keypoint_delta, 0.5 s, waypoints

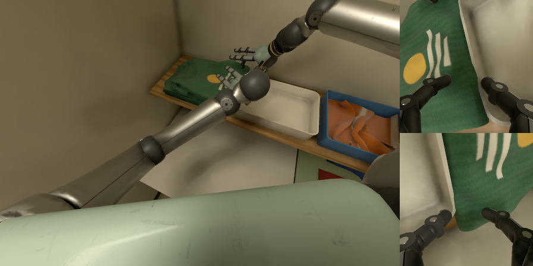R 229 410 594, -32 85 42, -79 -48 38, 38, tips 0 -29 145, 23 102 129, 0 27 146, -23 103 129. L 157 412 449, 8 72 69, 64 49 -59, 38, tips 0 29 145, 23 -102 129, 0 -27 146, -23 -103 129. Base. Head -6 59. Camera 1652, 0 86 52, 100 0 0

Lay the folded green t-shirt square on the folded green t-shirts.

R499461502484491506508505494t500509498i500499500m500488498r500498501 L498468496495498504501501498t500500500i500500500m500500500r500500500 B500500500
